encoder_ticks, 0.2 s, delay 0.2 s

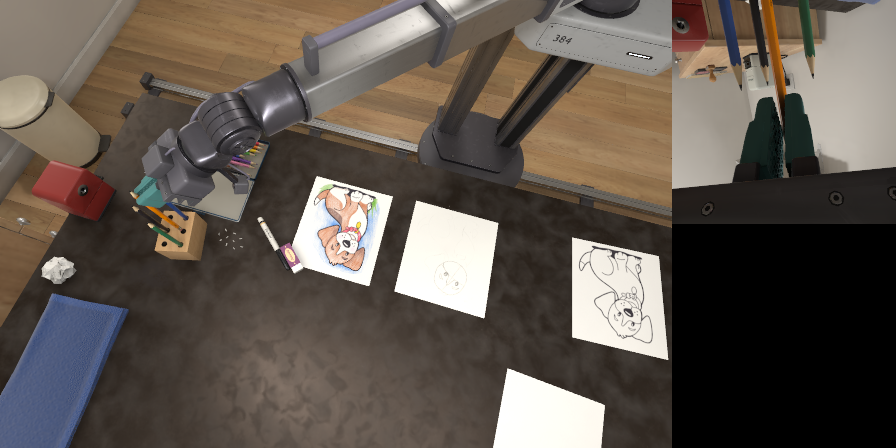R joints 43 208 208 -12 -32 -166, 750 -673 227, 55 -66 -52, 76 64 0, 7. Torso joints 601. Camera 881 -337 710, -33 -9 -94, -28 96 1
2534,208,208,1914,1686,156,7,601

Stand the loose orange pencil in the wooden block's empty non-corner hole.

2534,208,208,1914,1688,157,6,588
